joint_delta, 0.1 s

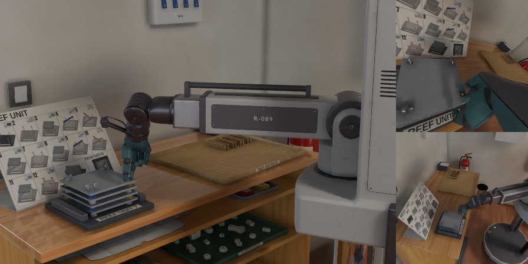R joints -14 91 51 -27 -76 85, 667 80 117, 10 22 -97, 44 -88 -15, 36, tips 15 27 122, 24 87 123, 3 68 122, -9 31 78, -19 32 70. Torso joints 684. Base. Camera -170 1301 627, 43 -87 -25, -90 -44 -1

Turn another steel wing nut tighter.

R509501490519528423501t500500500i492503499m504500500r501500500l500500500 B500500500
